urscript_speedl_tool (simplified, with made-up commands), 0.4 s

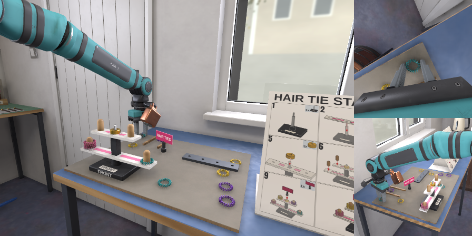R -159 277 819, 0 100 0, 66 0 75, 38. Camera 1059, 1 23 97, 100 -3 0

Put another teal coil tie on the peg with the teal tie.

speedl(in_tool([-0.032, -0.022, -0.061, 0.00, 0.00, 0.00]), a=5)
rq_move(180)
